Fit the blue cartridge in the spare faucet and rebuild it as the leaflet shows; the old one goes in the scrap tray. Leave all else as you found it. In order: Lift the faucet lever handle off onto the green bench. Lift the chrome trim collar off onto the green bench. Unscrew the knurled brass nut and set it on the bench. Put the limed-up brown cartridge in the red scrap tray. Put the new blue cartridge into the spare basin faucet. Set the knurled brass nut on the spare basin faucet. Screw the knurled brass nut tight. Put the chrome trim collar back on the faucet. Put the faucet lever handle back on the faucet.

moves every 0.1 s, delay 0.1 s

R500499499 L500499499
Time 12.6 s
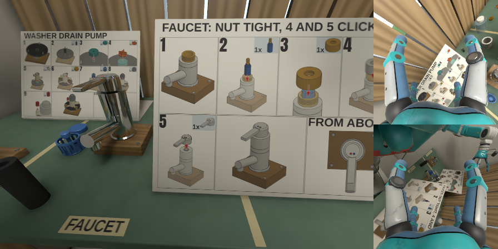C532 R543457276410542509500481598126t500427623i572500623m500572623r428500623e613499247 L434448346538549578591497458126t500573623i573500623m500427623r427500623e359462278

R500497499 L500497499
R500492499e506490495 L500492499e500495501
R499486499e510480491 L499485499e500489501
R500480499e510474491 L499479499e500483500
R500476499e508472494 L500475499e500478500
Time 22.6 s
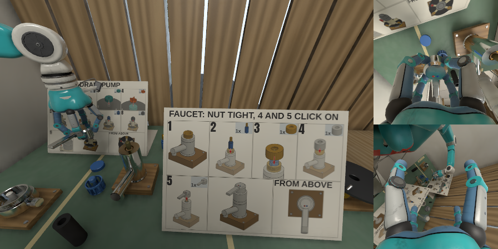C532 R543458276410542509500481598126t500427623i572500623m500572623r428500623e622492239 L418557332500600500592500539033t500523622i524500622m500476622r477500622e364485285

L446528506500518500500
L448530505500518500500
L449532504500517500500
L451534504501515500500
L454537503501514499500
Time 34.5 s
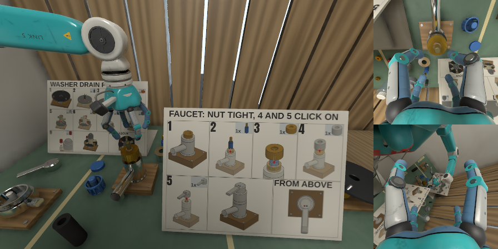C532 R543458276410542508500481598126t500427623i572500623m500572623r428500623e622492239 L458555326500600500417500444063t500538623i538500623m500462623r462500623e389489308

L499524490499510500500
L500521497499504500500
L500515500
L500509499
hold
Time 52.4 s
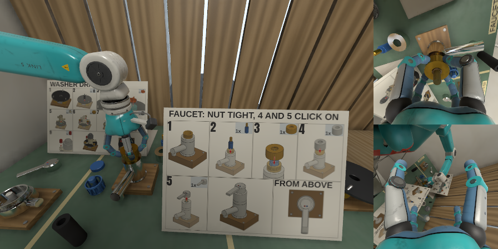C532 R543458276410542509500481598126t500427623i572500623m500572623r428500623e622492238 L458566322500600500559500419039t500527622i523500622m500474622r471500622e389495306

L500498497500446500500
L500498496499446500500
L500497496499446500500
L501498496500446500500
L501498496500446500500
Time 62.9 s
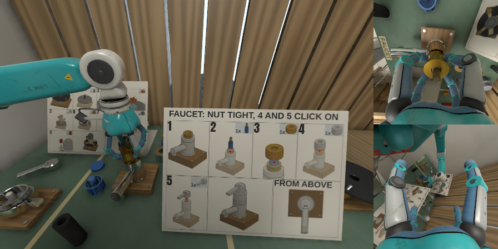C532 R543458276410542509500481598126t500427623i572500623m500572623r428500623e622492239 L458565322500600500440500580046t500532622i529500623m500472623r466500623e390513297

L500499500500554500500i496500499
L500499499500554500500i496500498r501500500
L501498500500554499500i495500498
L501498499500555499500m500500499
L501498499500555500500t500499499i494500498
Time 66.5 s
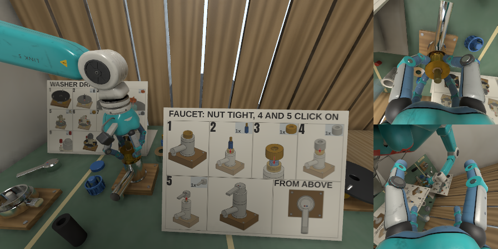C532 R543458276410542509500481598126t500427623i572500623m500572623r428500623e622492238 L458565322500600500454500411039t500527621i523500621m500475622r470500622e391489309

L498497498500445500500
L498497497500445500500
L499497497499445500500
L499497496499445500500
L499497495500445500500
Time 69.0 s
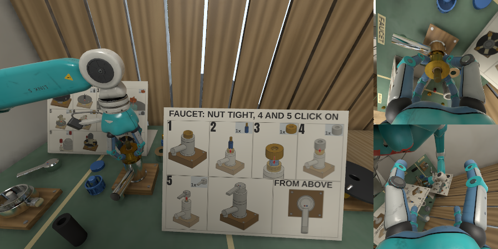C532 R543458276410542509500481598126t500427623i572500623m500572623r428500623e622492239 L458565321499600499402500520039t500527621i523500622m500475622r471500622e392519294

L500494502501487500500i458499465m502542467r544499469
L500494502501497500500i458499465m502542467r544499469
Li458499465m502542467r544499469
Lt500477488i465499477m502535478r536499480
L499494502501502500500t500492497i486500495m501514495r514500496
L499494502501504500500t500501500i501500500m500499500r499500500
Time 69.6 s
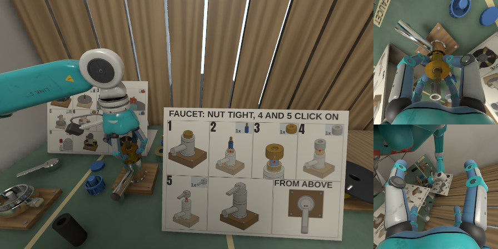C532 R543458276410542509500481598126t500427623i572500623m500572623r428500623e622492239 L458565321500600499400500509039t500527621i523500622m500475622r470500622e392520293

L500495502501507500500t500502500i502500500m500498500r498500500
L500495502501513500500t500502500i502500500m500498500r498500500
L500497501500530500500
L500498500500547500500t500501500i499500499r500500499
L500499500500554500500i498500499r501500500
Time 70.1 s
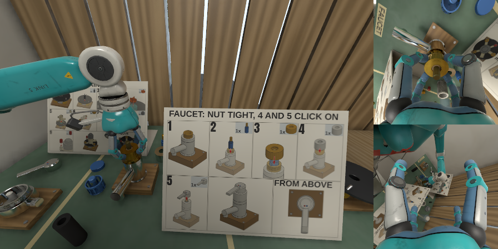C532 R543458276410542509500481598126t500427623i572500623m500572623r428500623e622492239 L458564322499600500409500542046t500531622i528500623m500471623r468500623e391515296

L500499500500556500500
L500499500500556500500t500499499i496500498
L500500499500556499500t500498500
L500499499500556499500
L501499499500557500500i495500499
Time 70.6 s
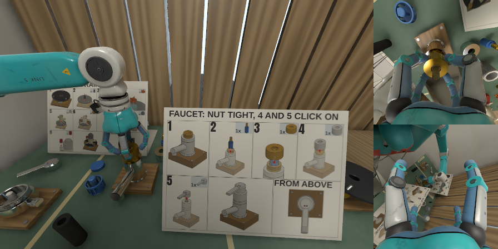C532 R543458276410542509500481598126t500427623i572500623m500572623r428500623e622492239 L457564322500600500489500599046t500530622i528500622m500471623r469500623e389507300

L501499499500557500500i495500499
L501499499500556500500
L501499499500556500500t500498499i494500498
L501500498500553500500
L501499499500534499500i493500498
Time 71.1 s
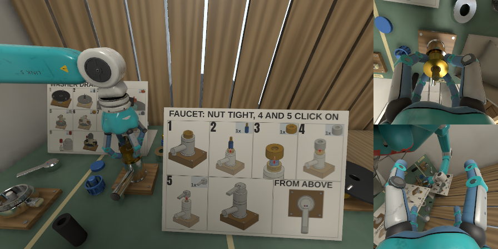C532 R543458276410542509500481598126t500427623i572500623m500572623r428500623e622492239 L457564322499600500580500560045t500529622i528500622m500471623r469500623e389500303

hold
hold
Li493500499m500501499
Lt500504502i499500501m500499500r503500501
L501499498500498500500i502500501r504500501
L501499498500496500500
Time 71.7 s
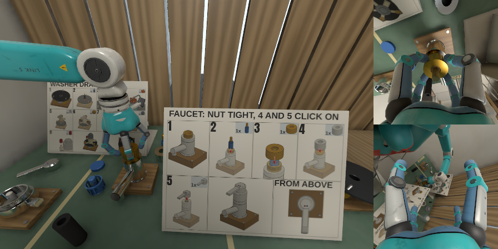C532 R543458276410542509500481598126t500427623i572500623m500572623r428500623e622492239 L458564322500600500590500544048t500532623i529500623m500470623r471500623e389500304

L500499498500492500500r505500500
L500499499500486500500r506500499
L499498499500470500500r506500499
L499498500500454500500t500486496i480500493m500518494r519500492
L499498500500445500500t500473488i463500480m500536481r536500478
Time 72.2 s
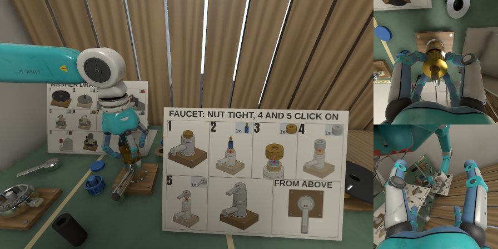C532 R543458276410542509500481598126t500427623i572500623m500572623r428500623e622492239 L458564322500600500563500578045t500530623i530500623m500472622r474500624e388503302

L500498500500443500500t500466480i453500465m500544467r545500462
L499497500500444500500m500541469
L499497500500444500500r543500464
L498496500500444500500t500469481m500540470
L498496500500444500500r543500465
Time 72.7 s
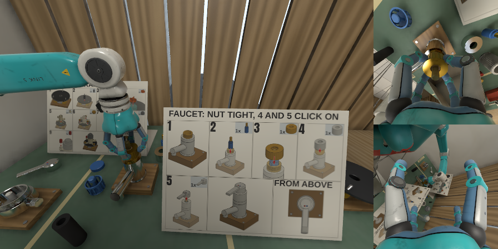C532 R543458276410542509500481598126t500427623i572500623m500572623r428500623e622492238 L458565322500600500465500594039t500528622i529500623m500475621r476500623e389510299

L498496500500443500500i455500466
L497495499500443500500
L497495499500444500500
L497495498500448500500
L498495498500466500500
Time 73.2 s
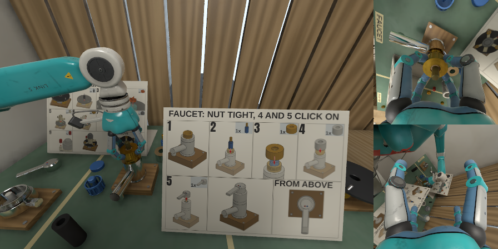C532 R543458276410542508500481598126t500427623i572500623m500572623r428500623e622492238 L458565322500600500402500519039t500528622i529500623m500475622r476500623e391518294

hold
L498495497
hold
Lt500476487i462500477m500533479r536500476
L498495497500502500500t500491497i485500495m500513495r514500494
L498495497500505500500t500501500i501500500m500499500r499500500
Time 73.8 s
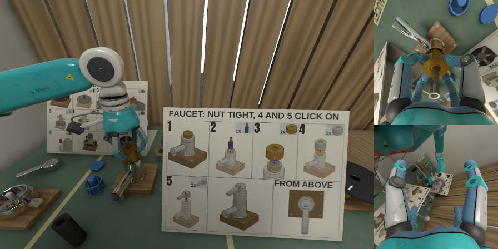C532 R543458276410542508500481598126t500427623i572500623m500572623r428500623e622492238 L458564322500600500400500508040t500528622i529500623m500474622r475500623e392519293

L498495497500509500500t500502500i502500500m500498500r498500500
L499496498500514500500t500503500i503500500m500498500r498500500
L500497498500531500500
L500499498500547500500t500501500
L500500498500555500500t500499500r501500499
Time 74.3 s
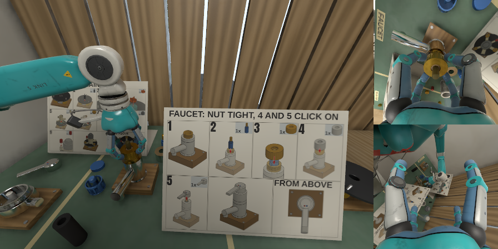C532 R543458276410542509500481598126t500427623i572500623m500572623r428500623e622492239 L458564322500600500414500551047t500531622i532500623m500471622r471500623e390515296

L500499499500556500500
L500499498500556500500
L500499498500556500500
L501499498500556500500
L501499499500557500500
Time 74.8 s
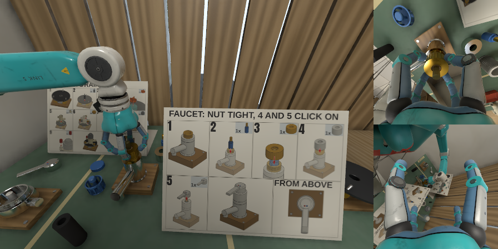C532 R543458276410542509500481598126t500427623i572500623m500572623r428500623e622492239 L458564321500600500500500600046t500531622i532500623m500471622r471500623e389507300

L500499499500557500500
L500499499500556500500
L500499499500556499500
L500500498500552499500
L500499499500533500500
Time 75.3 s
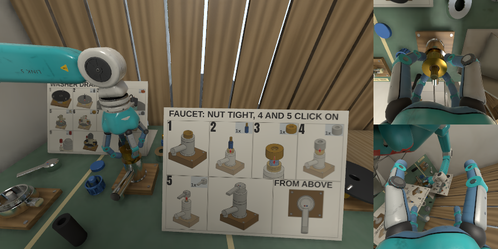C532 R543458276410542509500481598126t500427623i572500623m500572623r428500623e622492239 L458565321500600500585500552046t500530622i533500623m500471622r472500623e389500303

L500498500500512500500
hold
L500499499
Lm500501499
hold
L500499499500499500500t500498501i495500500m500499501r504500501
L500499499500497500500m500498501
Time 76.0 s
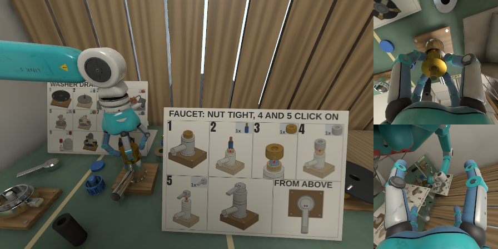C532 R543458276410542509500481598126t500427623i572500623m500572623r428500623e622492239 L458564321500600499590500543046t500530622i533500623m500470622r472500623e389500304

L500498499500494500500t500497501i499500500m500498501
L500499499500491500500t500496501i501500500r505500500
L499499499500479500500t500495500r501500499
L499498499501461500500t500494498i488500497m500510498r510500496
L499498500501449500500t500480490i467500485m500529487r528500484
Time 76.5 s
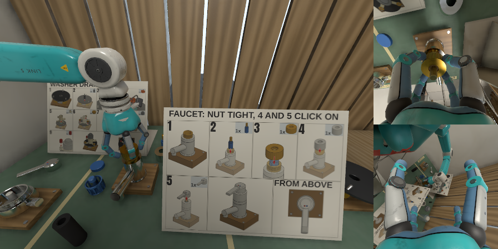C532 R543458276410542509500481598126t500427623i572500623m500572623r428500623e622492239 L458564321500600500576500564045t500527624i534500624m500469623r475500624e389502303

L498498500500444500500t500469480i454500470m500542472r541500469
L498497499500443500500t500466477i452500465m500542469r543500464
L498496498500444500500m500541470
L497496498499444500500r542500465
L497496497499443500500
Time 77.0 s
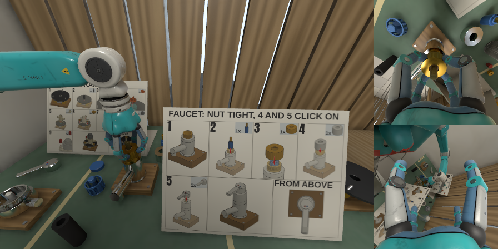C532 R543458276410542508500481598126t500427623i572500623m500572623r428500623e622492238 L458564322500600500485500599038t500525623i531500623m500474622r478500622e389509299

L498497496499443501500r542500466
L499498497500444500500
L499498500500444500500
L499498499500444500500
L499498499500456500500
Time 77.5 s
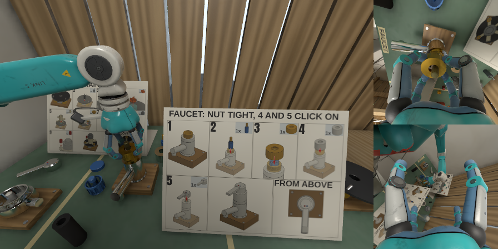C532 R543458276410542509500481598126t500427623i572500623m500572623r428500623e622492238 L458564321500600500407500537038t500525622i531500623m500474622r479500622e391517294

L500498498500478500500
hold
hold
hold
L500487499
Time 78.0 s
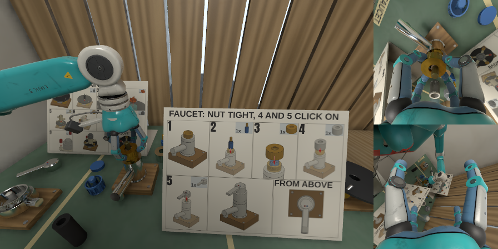C532 R543458276410542509500481598126t500427623i572500623m500572623r428500623e622492238 L458564321500600500400500508038t500525622i531500623m500474622r478500622e392519293

L500475498
L499470499m501541470r541501467
L498472500i453501465m501541470r541501467
L492477503500501500500i452501465m502541470r541501467e492483507
L483484506500502500500i452501465m502541470r541501467e482476504
